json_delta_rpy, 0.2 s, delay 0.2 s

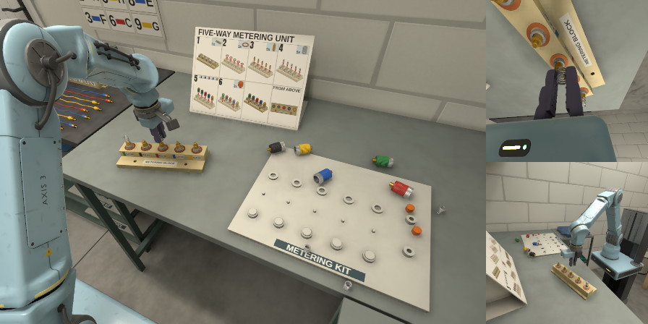R 561 188 107, 1 0 -100, -100 0 -1, 13. Base. Camera 118 -313 599, 63 33 -70, 42 -91 -5

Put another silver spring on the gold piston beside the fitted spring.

{"arm": {"position": {"x": -1.2, "y": 22.1, "z": -3.7}, "grip": 0.14}}
